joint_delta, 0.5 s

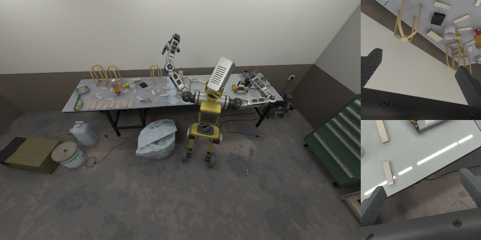R joints 112 77 -94 116 83 -81 40, 459 -340 280, 50 0 -87, 0 -100 0, 110. L joints 152 45 -122 56 -98 106 44, 456 514 559, 31 51 -80, -80 59 7, 110. Torso joints 253. Base. Camera -974 83 1220, 64 12 -76, 21 -98 2

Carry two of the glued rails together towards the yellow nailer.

L496490497460481490539500
